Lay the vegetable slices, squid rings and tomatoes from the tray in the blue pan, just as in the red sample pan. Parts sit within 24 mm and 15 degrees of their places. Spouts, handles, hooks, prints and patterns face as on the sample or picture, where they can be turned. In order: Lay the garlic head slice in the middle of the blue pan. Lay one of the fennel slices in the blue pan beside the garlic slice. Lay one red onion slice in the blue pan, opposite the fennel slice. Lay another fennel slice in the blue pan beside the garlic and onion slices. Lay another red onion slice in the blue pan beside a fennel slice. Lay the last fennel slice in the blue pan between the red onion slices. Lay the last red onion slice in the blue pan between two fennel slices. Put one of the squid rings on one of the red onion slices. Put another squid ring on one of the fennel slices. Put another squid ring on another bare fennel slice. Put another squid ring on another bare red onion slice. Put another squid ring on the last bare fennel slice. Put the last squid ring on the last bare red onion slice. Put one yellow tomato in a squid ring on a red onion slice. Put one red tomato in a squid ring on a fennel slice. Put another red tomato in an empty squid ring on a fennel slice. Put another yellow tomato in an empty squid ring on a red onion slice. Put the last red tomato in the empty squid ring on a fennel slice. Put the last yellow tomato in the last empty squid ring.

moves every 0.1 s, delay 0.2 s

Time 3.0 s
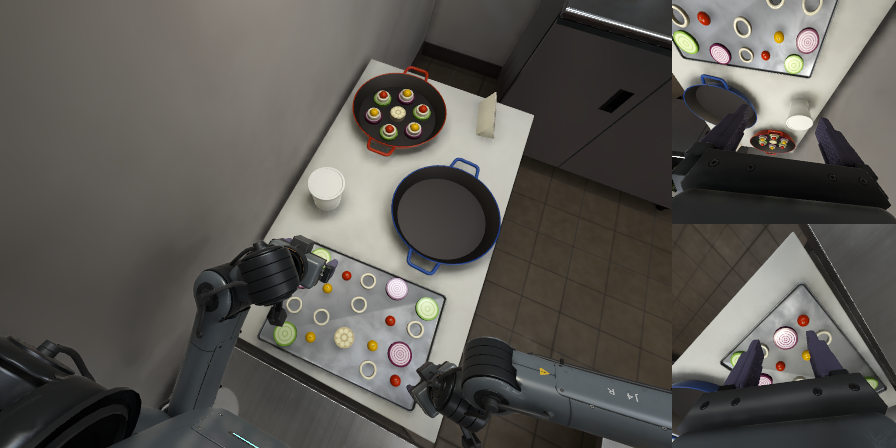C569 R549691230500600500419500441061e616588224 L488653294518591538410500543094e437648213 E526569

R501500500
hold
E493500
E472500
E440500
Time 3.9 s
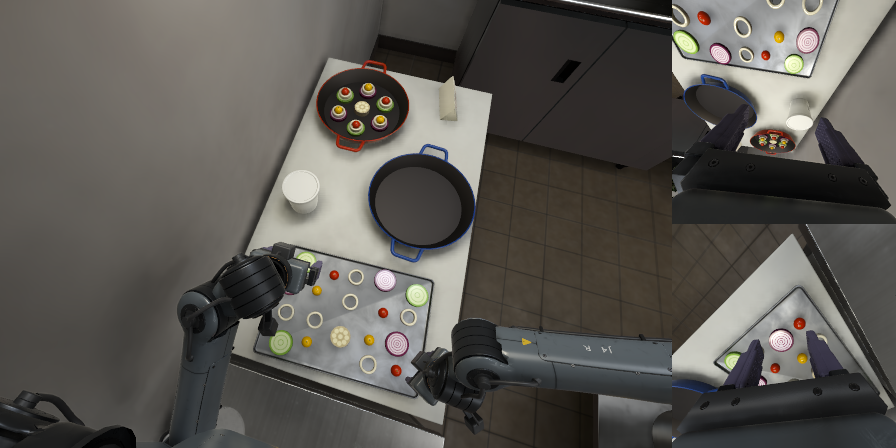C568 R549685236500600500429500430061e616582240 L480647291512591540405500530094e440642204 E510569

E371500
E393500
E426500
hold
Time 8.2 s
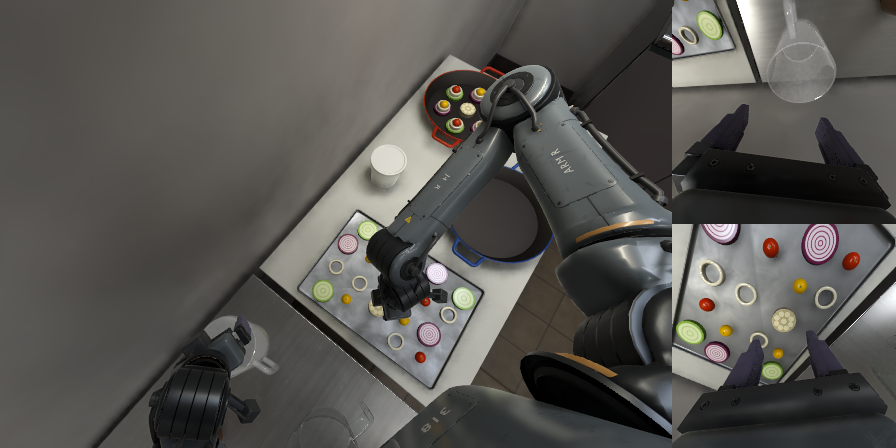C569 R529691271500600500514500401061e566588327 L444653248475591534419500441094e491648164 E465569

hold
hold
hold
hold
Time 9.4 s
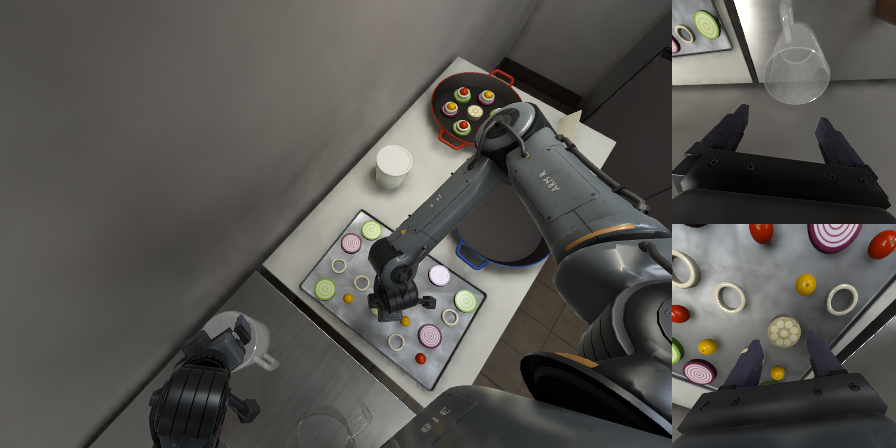C569 R530712271501600500506500400061e571602321 L444653249476591534418500442094e490648165 E465569

hold
hold
R499508500
R499516500500500501500
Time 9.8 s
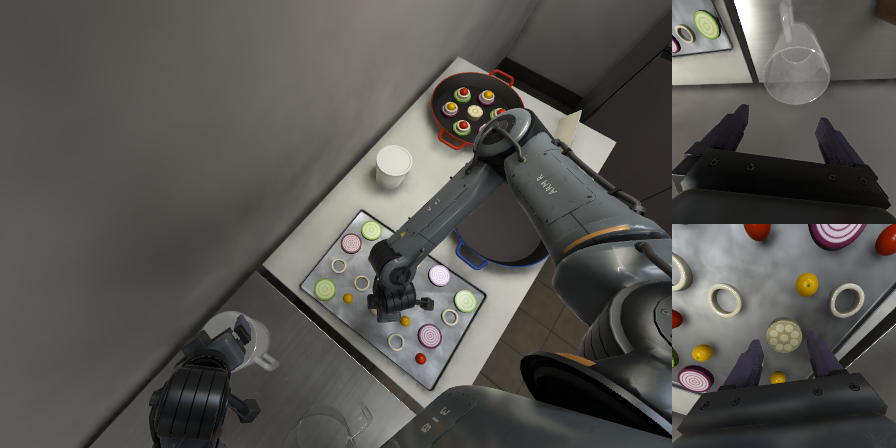C569 R530713271500600500506500400061e571603321 L444654249476591534418500442094e490648165 E465569

R499517500
R500514500500500500497e503509495
R500509500
R501505500
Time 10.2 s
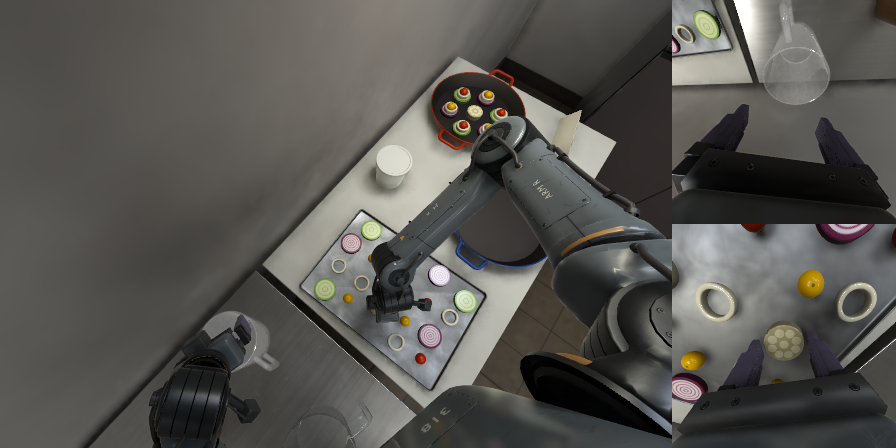C569 R530720271500600500505500400061e572607319 L444653249476591534418500442094e490648165 E465569

R500502500
R500501500
R500500500500500500497
R500500500
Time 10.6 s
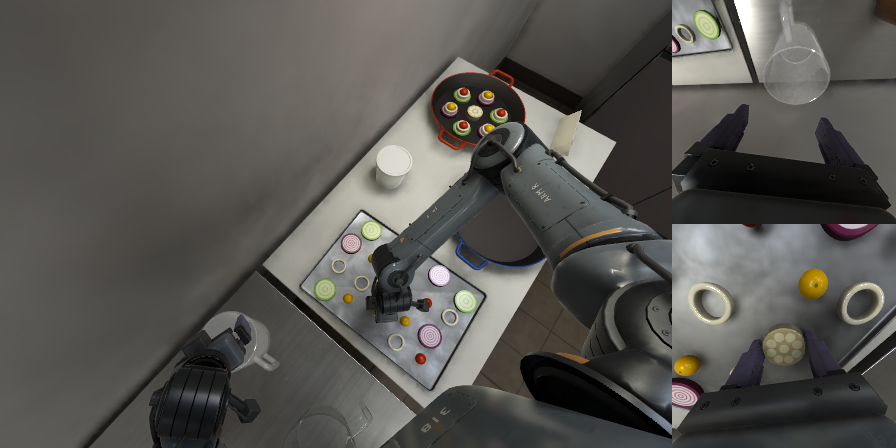C569 R530721271500600500505500400058e572608319 L444654249476591534418500442094e490648165 E465569

R500500500500500500497
hold
R500500500500500500497
hold
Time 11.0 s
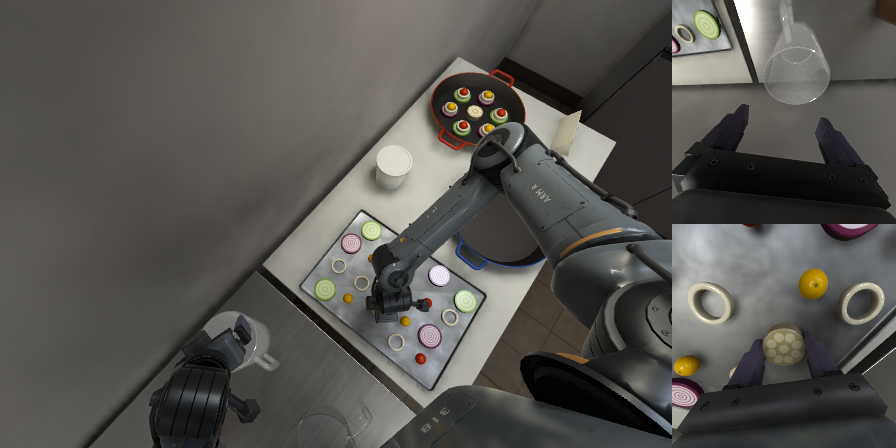C569 R530721271500600500505500400053e572608319 L444654249476591534418500442094e490648165 E465569

R500500500500500500497
R500498500
R501488501
R503477503
R514470510500501500500
R526469518500502500497
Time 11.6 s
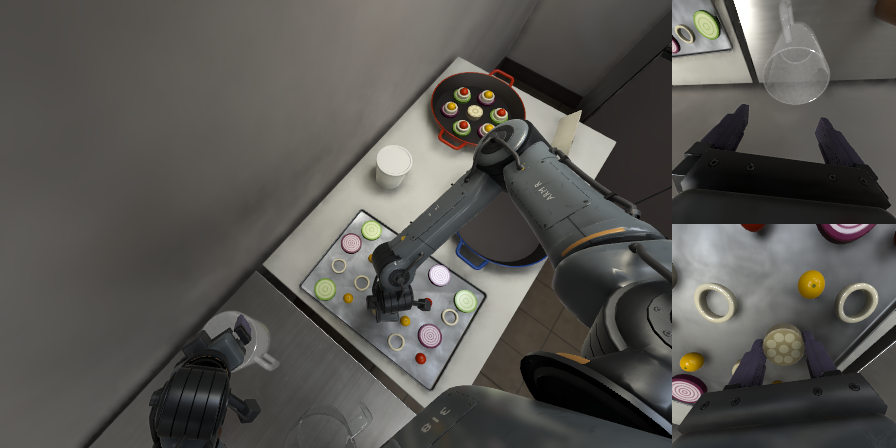C569 R531716271500600500505500400053e574605320 L444654249476591534418500442094e490648165 E465569

R536478524500502500500
R540489527500502500500e561477491
R542496529500502500500e560478485
R543499530500502500500e552476483
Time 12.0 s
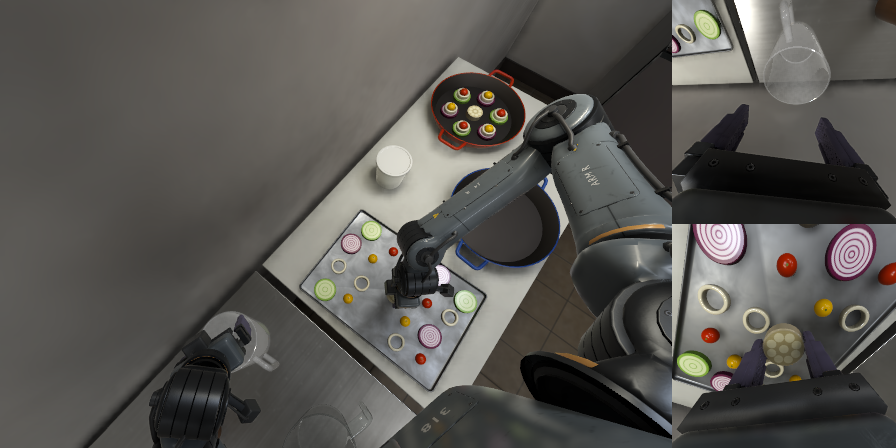C569 R545706281500600500502500400053e596594320 L444654249476591534418500442094e490648165 E465569

R542501530500502500500e548479479
R542501529500502500500e544483475
R543500529500502500500
R543500530500502500500
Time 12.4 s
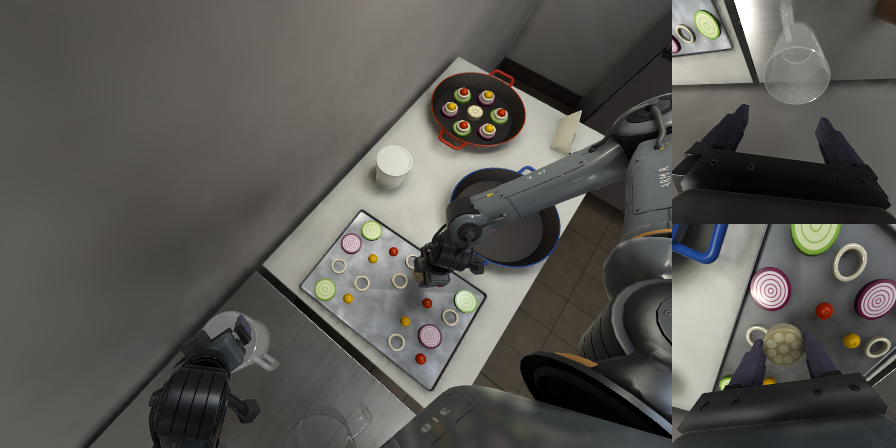C569 R564706294500600500499500400053e617584311 L444653249476591534418500442094e490648165 E465569

R542500530500503500500
R542500529
R542500529501502500500
R543500529501503500500
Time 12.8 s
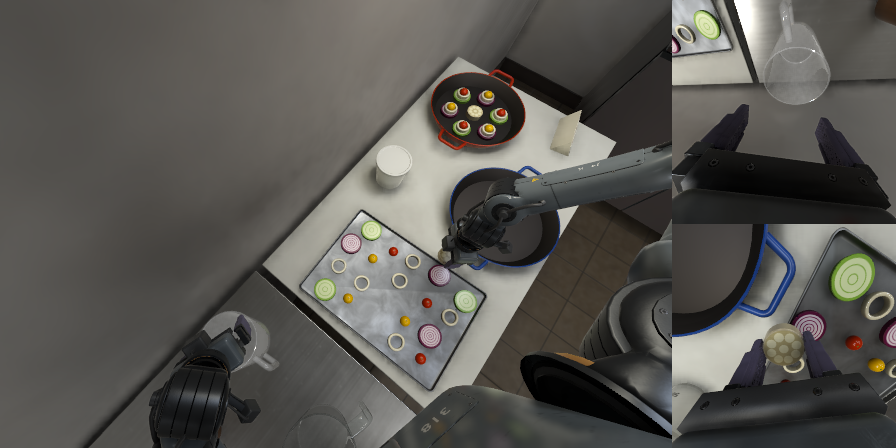C569 R582706308500600500496500400053e629577302 L444654249476591534418500442094e490648165 E465569

R543500529
R542500530500502500500
R542500530500502499500
R541500529500502499500
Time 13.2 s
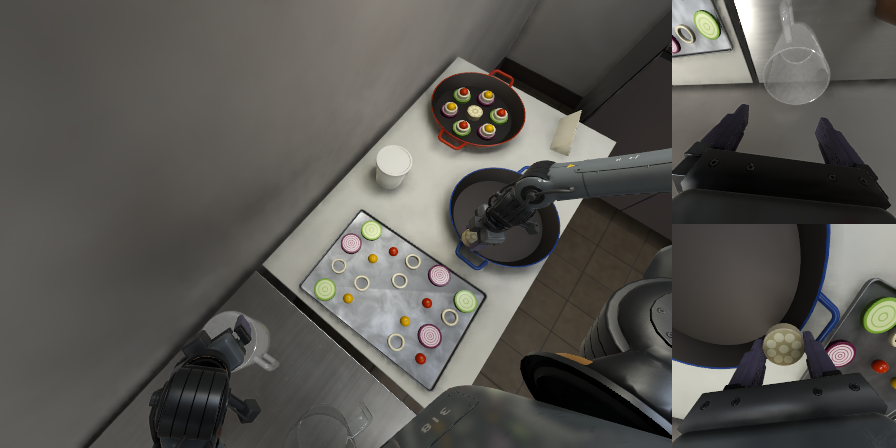C569 R601706321499600500493500400053e634573297 L444654249476591534418500442094e490648165 E465569

R542501529500503500500
R541501528
R534504524500502500500
R525506518
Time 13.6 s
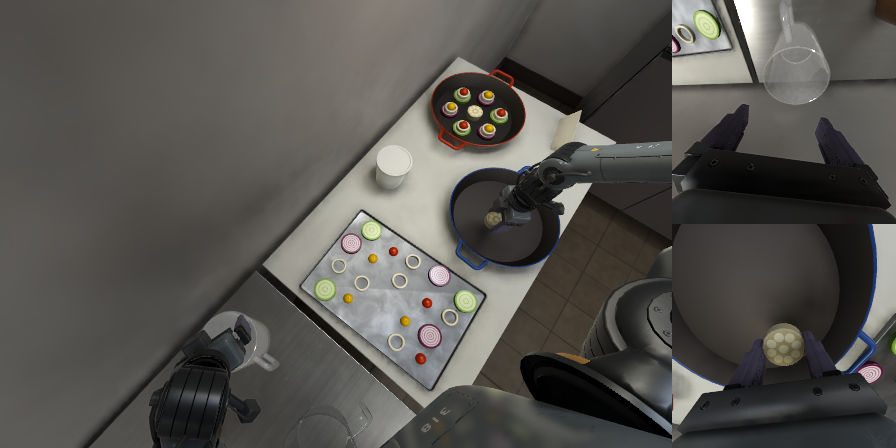C569 R620707334500600500489500401053e634573297 L444654249476591534418500442094e490648165 E465569

R514504509501501499500
R505501503501501499500
hold
hold
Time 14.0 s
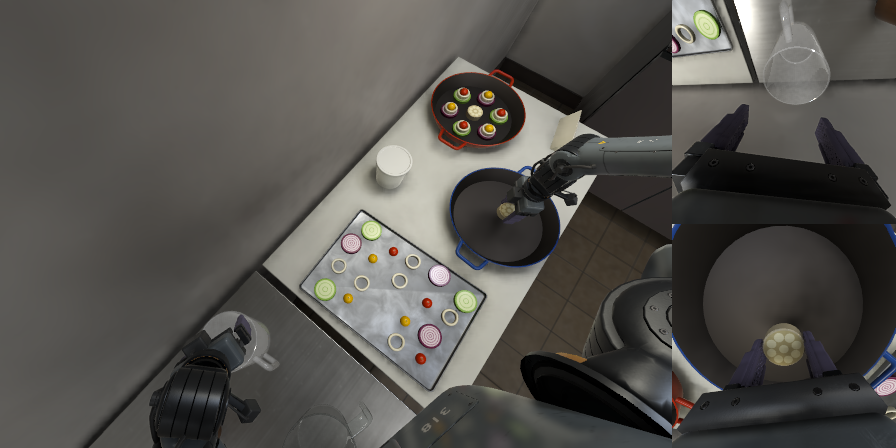C569 R627708339500600500487500401053e632575298 L444654249476591534418500442094e490648165 E465569

R500514499
R500526500
R499527499
R500521500500500500500
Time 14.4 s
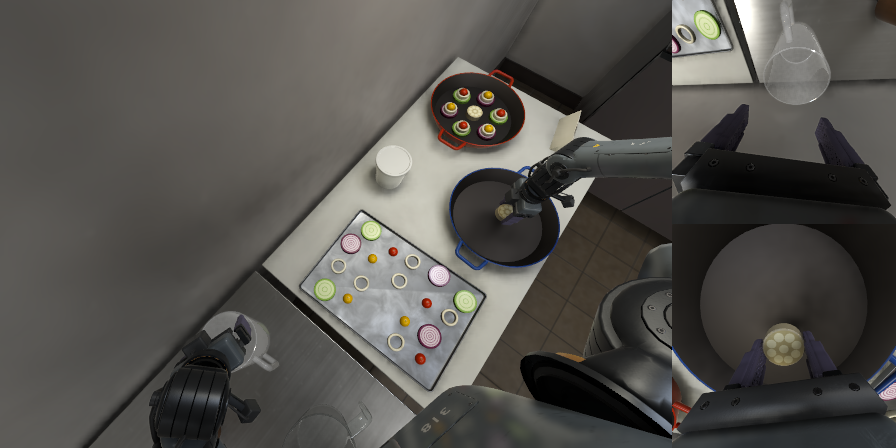C569 R627714339500600500487500401053e629579301 L444654249476591534418500442094e489648165 E465569

R500514500
R500507500500500500507
R501503500
hold
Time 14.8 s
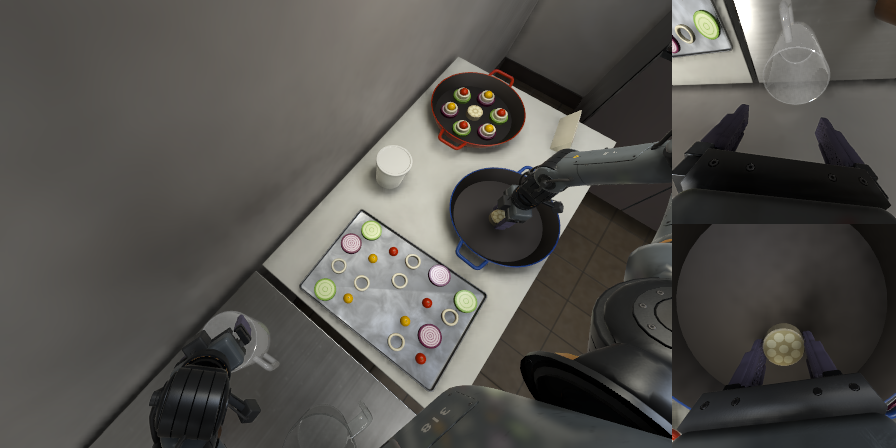C569 R627721339500600500487500401053e626584304 L444654249476591534418500442094e490648165 E465569

hold
hold
hold
R499488499
R497475496
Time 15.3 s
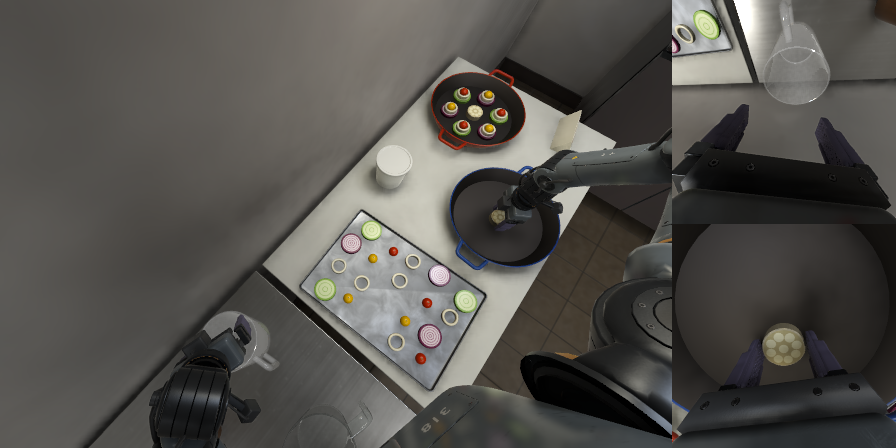C569 R627721339500600500487500401060e626584304 L444654249476591534418500442094e490648165 E465569

R492470484
R483473470499500500511
R477482460
R475491457
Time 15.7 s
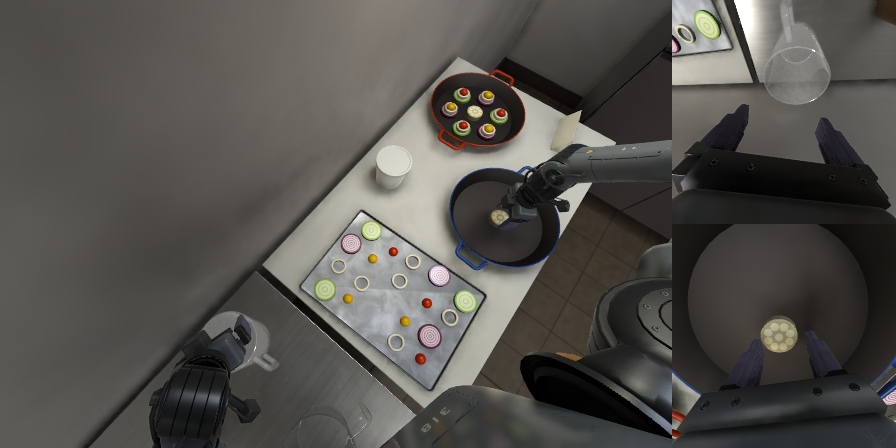C569 R624711333500600500487500401060e634574297 L444654249476591534418500442094e490648165 E465569

R474498454
R474500454
R474500455500500501500e504498493
R474500456e502501495
